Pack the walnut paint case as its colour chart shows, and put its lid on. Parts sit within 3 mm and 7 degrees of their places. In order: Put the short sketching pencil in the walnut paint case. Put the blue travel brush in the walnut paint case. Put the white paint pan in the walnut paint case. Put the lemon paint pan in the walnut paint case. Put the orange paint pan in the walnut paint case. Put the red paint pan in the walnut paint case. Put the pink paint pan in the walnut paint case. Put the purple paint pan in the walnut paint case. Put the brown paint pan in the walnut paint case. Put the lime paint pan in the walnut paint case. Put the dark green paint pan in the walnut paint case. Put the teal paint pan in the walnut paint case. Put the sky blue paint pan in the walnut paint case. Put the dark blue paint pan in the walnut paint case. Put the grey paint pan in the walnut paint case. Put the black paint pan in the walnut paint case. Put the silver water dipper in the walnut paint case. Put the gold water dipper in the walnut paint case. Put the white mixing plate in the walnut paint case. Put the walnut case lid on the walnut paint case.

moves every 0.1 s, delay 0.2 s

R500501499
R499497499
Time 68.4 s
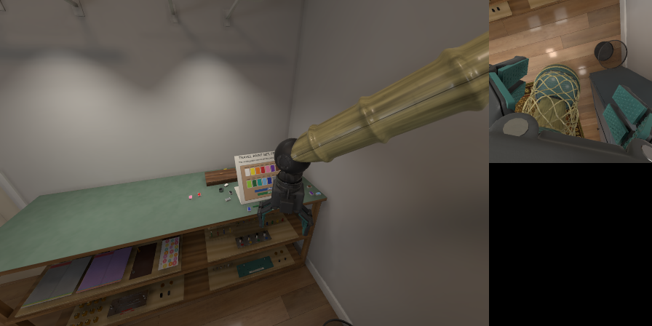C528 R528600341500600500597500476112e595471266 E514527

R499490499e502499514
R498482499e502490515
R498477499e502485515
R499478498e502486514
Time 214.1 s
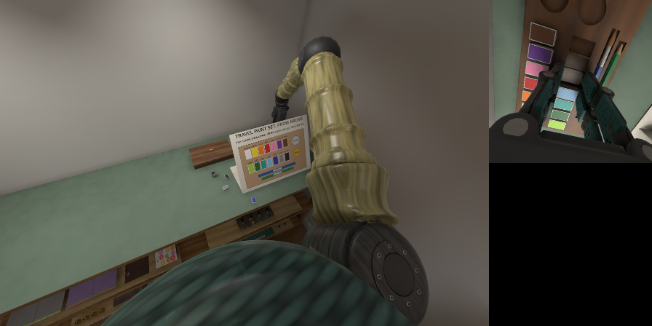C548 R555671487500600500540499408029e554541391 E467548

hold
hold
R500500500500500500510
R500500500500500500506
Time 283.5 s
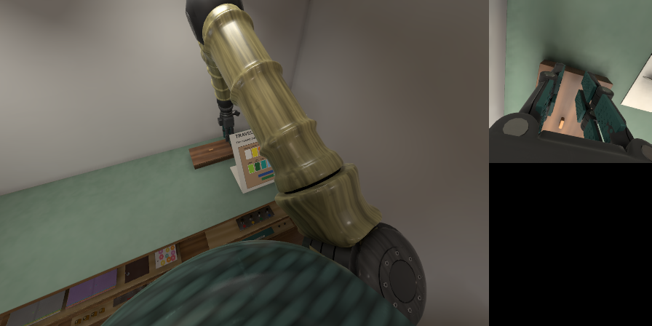C548 R469656444500600501540501408028e479512360 E467548

R464505479499501500500
R475507485
R486507492500500500500
R495503497
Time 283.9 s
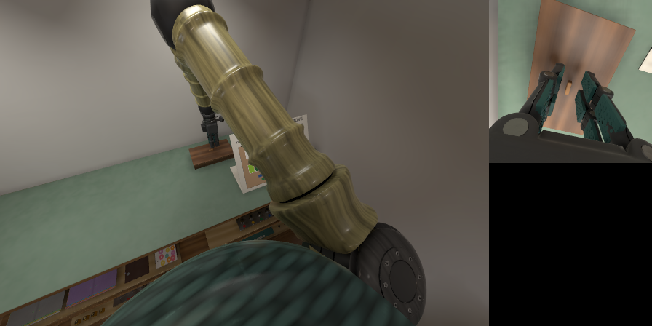C548 R452658434500600500539500408028e469513354 E467548

hold
hold
hold
hold
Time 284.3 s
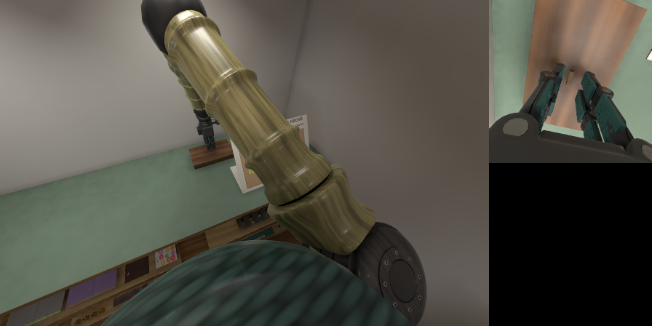C548 R449660433500600500540500408028e468514353 E467548

hold
R500500500
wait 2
R501507500
R501513500
R500516501
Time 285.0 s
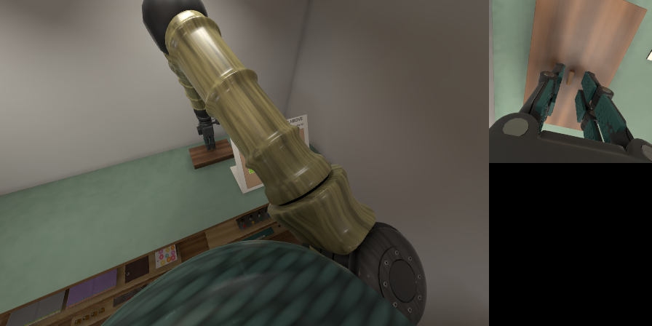C548 R450661433500600500540500408028e468514354 E467548

R500514501
R500509499
R500504499
hold
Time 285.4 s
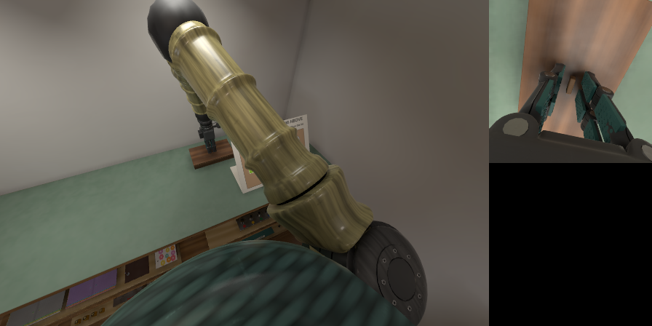C548 R450667433500600500540500408028e467518356 E467548

hold
R500500500500499500472
hold
R500499500500500500500
